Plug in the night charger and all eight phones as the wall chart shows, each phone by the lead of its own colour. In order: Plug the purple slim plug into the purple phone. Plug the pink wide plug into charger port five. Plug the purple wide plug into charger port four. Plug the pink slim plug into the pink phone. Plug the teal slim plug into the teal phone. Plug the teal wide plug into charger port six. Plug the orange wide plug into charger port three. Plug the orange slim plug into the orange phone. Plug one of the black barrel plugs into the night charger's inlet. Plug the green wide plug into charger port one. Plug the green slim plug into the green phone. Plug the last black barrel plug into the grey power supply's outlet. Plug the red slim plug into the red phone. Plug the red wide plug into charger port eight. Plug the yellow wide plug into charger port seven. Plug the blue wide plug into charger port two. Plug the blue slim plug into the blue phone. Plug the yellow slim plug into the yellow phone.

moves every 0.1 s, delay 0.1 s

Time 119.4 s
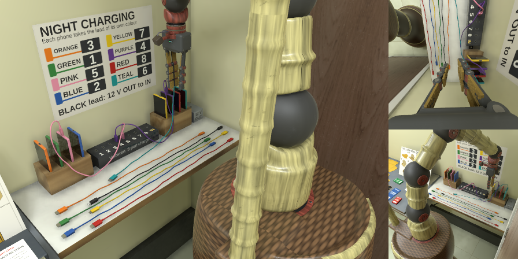C531 R484616517500600500424500565024e521486440

R464522463499495501500
R464523463500495501500
R464522463500494501500
R464522463500494501500
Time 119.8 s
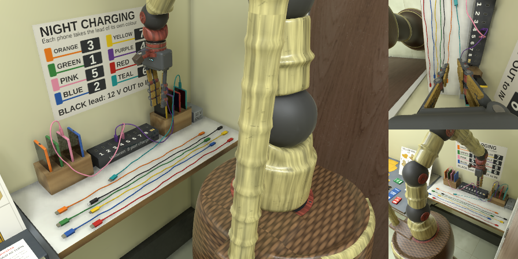C531 R469626502501600500419500559023e513488437

R464523464499494501500
R464523463499495501500
R464523464499495501500
R465523465500495501500
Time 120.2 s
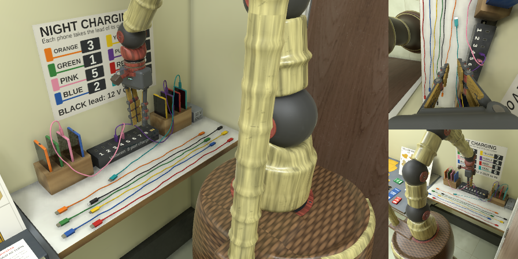C531 R454636487501600500415501552023e504491434

R468526468500494501500
R473530473500495502500
R483535482
R492537491499499501500
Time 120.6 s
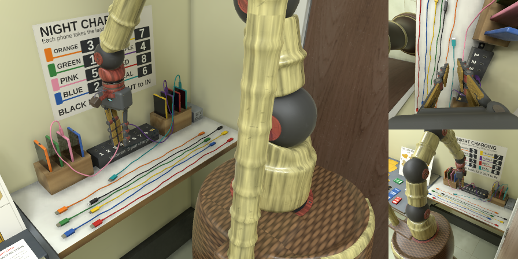C531 R440647474501600500411501546023e493497432

R498534497
R500527500
R501515500
hold
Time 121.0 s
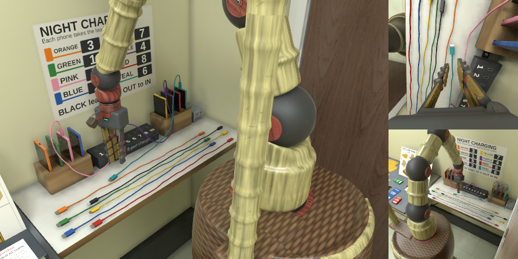C531 R438661472501600499411501545023e486506436

hold
hold
hold
hold
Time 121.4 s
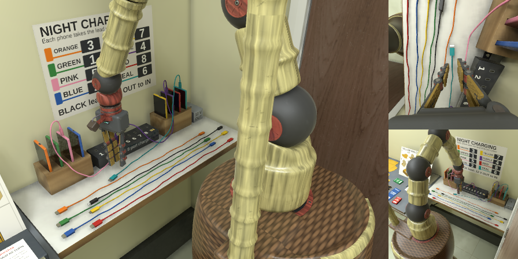C531 R438663472500600500411500545023e485506436

hold
R502498501
R503498501
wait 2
R501499500
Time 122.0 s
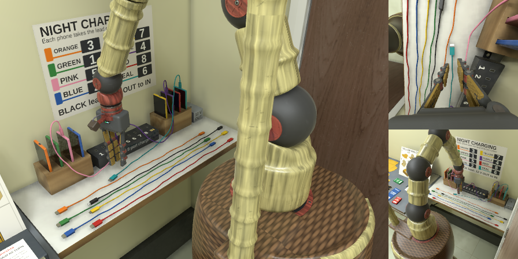C531 R438663472500600500411500545023e485506436

hold
R500501497
R497506491501501501500
R496510487501502501500
R496512487
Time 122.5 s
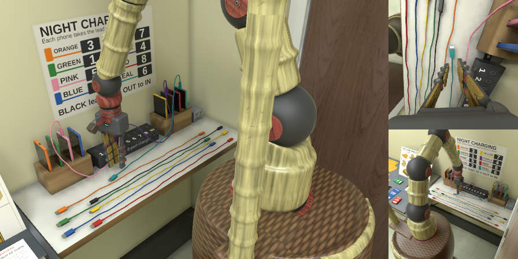C531 R437665470500600500411500546023e484507436

R497510491500501500500
R499510495
R499507500
R497503503
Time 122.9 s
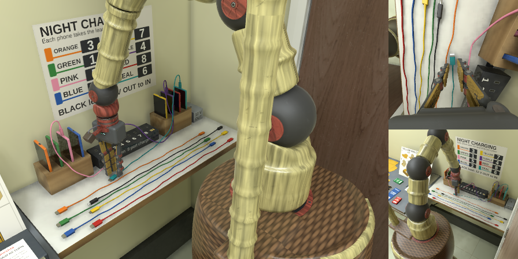C531 R436670467500600501412500547023e481510435

R494499504
R495498503
R498500502
R501503500
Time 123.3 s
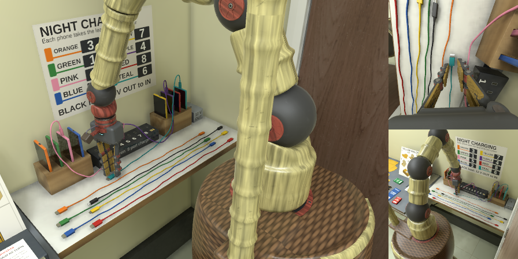C531 R434670468500600500412500547023e480512436

R502504499
R502502499
R502501500500500500490
hold
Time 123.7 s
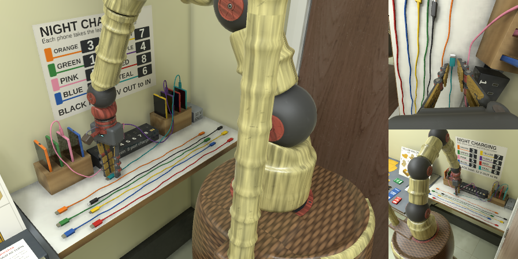C531 R434672468500600500412500547023e479513436

hold
hold
R501501500
hold
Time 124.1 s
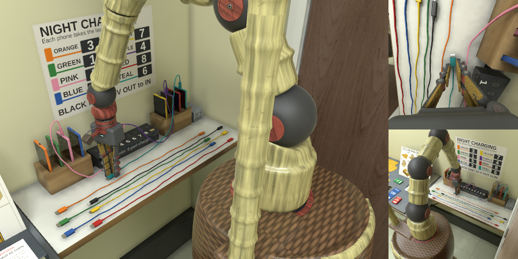C531 R434672468500600500412500547014e479513437

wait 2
R501486500
R501470500
R500453500
R501448499500501500500
R500452500502504498500
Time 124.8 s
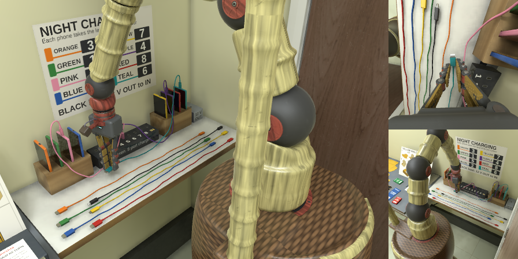C531 R433662468500600501412500547014e483506433

R499460501505508496500
R498467501508511494500
R496469502509512492500
R494471504510513492500
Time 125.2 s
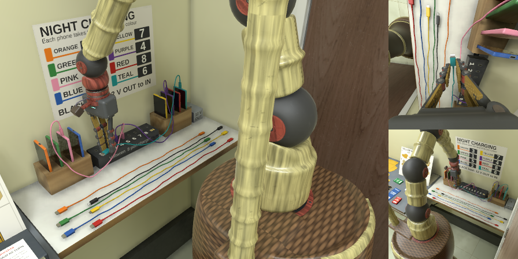C531 R433645468504600507416500555014e489497426

R491475507511513492500
R485480512512510491500
R478485517512505489500
R471493521513502488500
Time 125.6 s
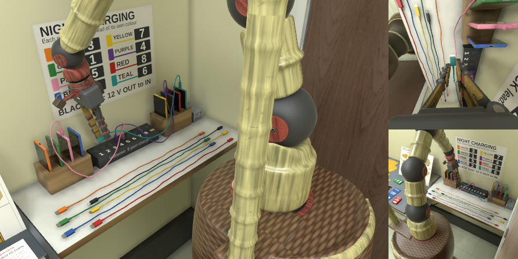C531 R429636471518596520427500568014e485497422

R469498522512500488500
R472500513509500491500
R478499502506500496500
R487496495503500499500
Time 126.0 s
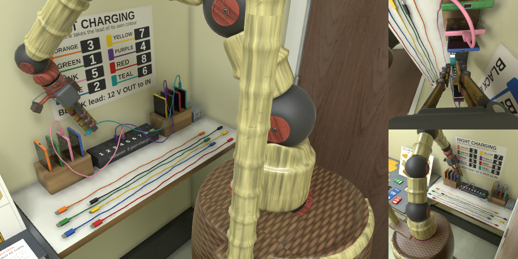C531 R416634478533589533428501569014e471508423

R493494493
R496491495500499501500
R498491496499499502500
R497490496496500504500
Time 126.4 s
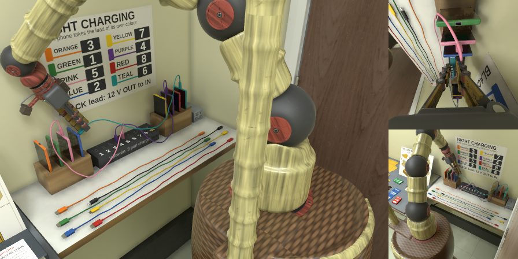C531 R412633476534587535428500569015e468509421

R496490495493500507500
R497492496489500510500
R499494497487500512500
R499496497487500513500
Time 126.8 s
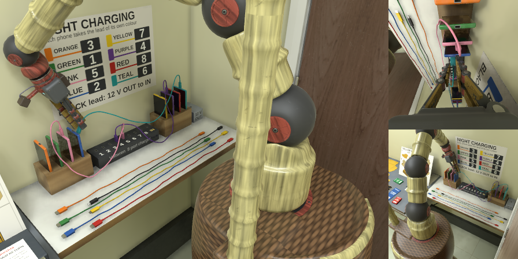C531 R410630475526593528428500569015e473505422

R498497497488500512500
R499497498492500508500
R500498499496500504500
R501498500
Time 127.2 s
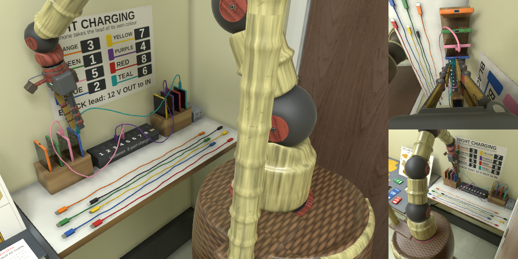C531 R410629474512599513428500569015e479501425

R503498502500500500493
R510498509
R518498519501500500500
R528498532502500499500
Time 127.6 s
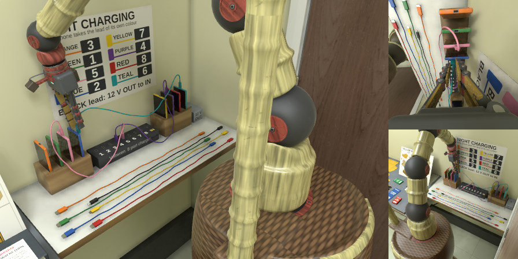C531 R410629475511599512428499569014e480500426

R534498541503500499500
R536498546504500499500
R537498546504500498500
R538499545504500498500
